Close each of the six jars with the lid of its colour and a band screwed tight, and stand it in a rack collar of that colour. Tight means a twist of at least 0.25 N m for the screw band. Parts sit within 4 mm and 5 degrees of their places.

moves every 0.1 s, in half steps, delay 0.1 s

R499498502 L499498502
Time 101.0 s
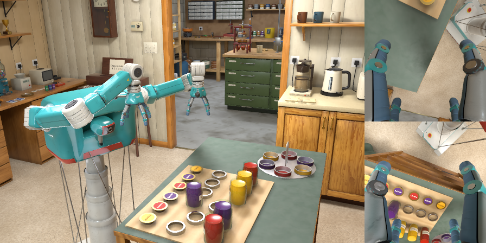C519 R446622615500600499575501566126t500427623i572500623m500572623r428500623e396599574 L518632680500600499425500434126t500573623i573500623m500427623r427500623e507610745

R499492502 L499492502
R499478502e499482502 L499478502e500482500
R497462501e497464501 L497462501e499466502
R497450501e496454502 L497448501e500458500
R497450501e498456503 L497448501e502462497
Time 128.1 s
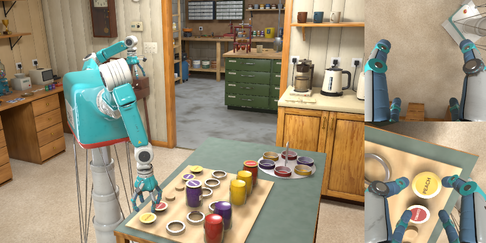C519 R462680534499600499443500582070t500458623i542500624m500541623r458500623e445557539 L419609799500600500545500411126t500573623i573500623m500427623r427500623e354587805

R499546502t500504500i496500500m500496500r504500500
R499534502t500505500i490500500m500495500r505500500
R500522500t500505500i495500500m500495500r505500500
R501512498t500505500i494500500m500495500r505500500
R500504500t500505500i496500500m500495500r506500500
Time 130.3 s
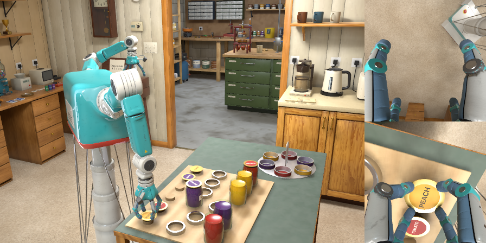C519 R463685535499600499443500582051t500468622i532500623m500532623r466500623e450559539 L419609799500600500545500411126t500573623i573500623m500427623r427500623e354587805

R549430519503474499500
R561438523502468501500
R575446527500466500500
R585452528500466500500
R589460530500468500500
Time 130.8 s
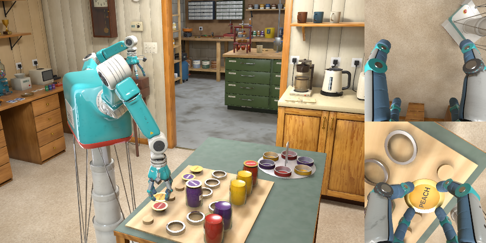C519 R479669541499600499423500564050t500468622i532500623m500532623r466500623e443554540 L419609799500600500545500411126t500573623i573500623m500427623r427500623e354587805

R593466530500468500500
R594470533500466500500
R596474534501466498500
R593478535501468498500
R593480539500468500500
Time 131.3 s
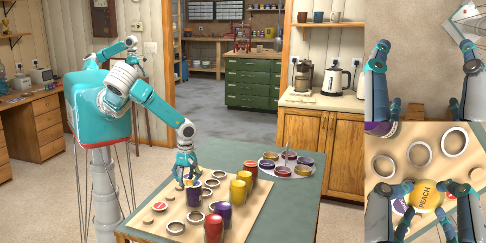C519 R505662550499600500407499537050t500468622i532500623m500532623r466500623e453563537 L419609799500600500545500411126t500573623i573500623m500427623r427500623e354587805

R594480540500466500500
R593480539500466500500
R591480538500468500500
R592480541501468498500
R590480540501466498500
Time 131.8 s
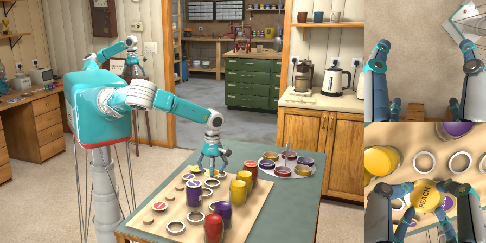C519 R528658559498600500400498510050t500468622i532500623m500532623r466500623e466575538 L419609799500600500545500411126t500573623i573500623m500427623r427500623e354587805

R583482536500466500500
R565486528500472500500
R543490518498480499500
R521492507499488497500
hold
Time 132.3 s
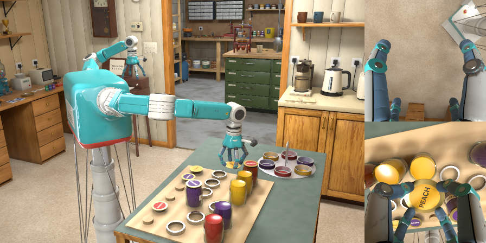C519 R548655568498600499402498482051t500468622i532500623m500532623r466500623e481587545 L419609799500600500545500411126t500573623i573500623m500427623r427500623e354587805

hold
hold
R507512492
R513530485
R516546484
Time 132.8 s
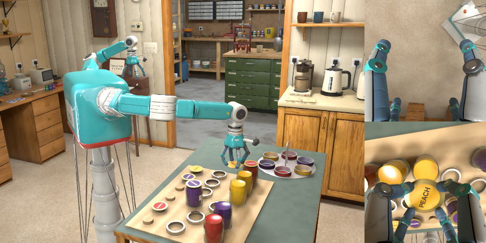C519 R549655568499600500402499481051t500468622i532500623m500532623r466500623e482588546 L419609799500600500545500411126t500573623i573500623m500427623r427500623e354587805

R515554486498502499500
R508552491
R502544497
R500532500
R498520499r509500498
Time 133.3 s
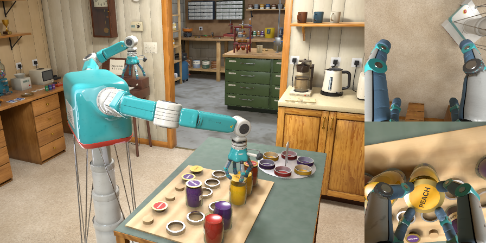C519 R552669565499600499402499481051t500468622i532500623m500532623r466500623e486595548 L419609799500600500545500411126t500573623i573500623m500427623r427500623e354587805

Rt500501500i495500498m500496499r505500499
Rt500495500i503500499m500504500r498500500
Rt500491501i509500500m500509501r492500501
Rt500489501i511500501m500510501r491500501
Rt500491501i510500501m500510501r490500501
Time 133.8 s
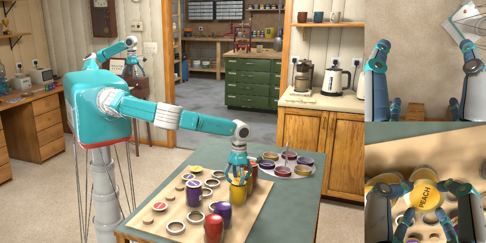C519 R552672565499600499402499481056t500465622i534500622m500534622r466500622e486596548 L419609799500600500545500411126t500573623i573500623m500427623r427500623e354587805

Rt500497500i504500500m500504500r495500500
R500492500r499500500
R496472500
R489450499
R477438496499504502500
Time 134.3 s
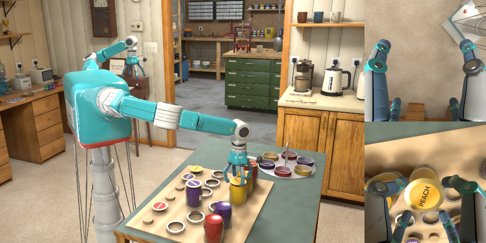C519 R552670565499600499402499481071t500458623i542500623m500542623r457500623e485595548 L419609799500600500545500411126t500573623i573500623m500427623r427500623e354587805

R460438493499510502500t500501500i498500500m500498500r502500500
R439446493500516500500i499500500m500499500r501500500
R421458489500520500500
R404472487500522500500
R395486486502522501500
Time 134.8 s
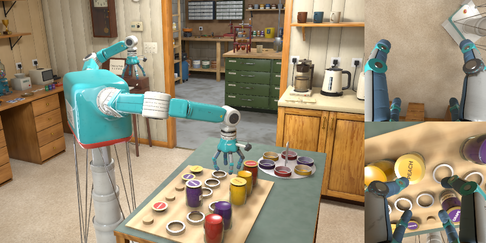C519 R539656563499600498400499492069t500459623i541500623m500541623r459500624e474582541 L419609799500600500545500411126t500573623i573500623m500427623r427500623e354587805

R391498486502522501500
R391508486500522500500e428438493
R391514486499522502500
R392518487502522501500
R393522485502522501500
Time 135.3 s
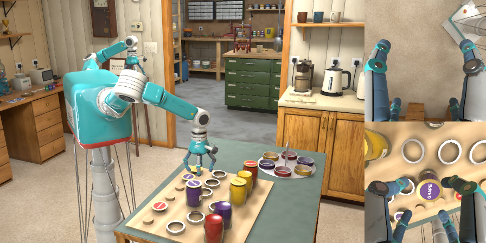C519 R510657559499600498401499513069t500459623i541500623m500541623r459500624e454564537 L419609799500600500545500411126t500573623i573500623m500427623r427500623e354587805

R395526486500522500500
R398534485499522502500
R404542487499522502500
R416552489500522500500
R433558492500520500500
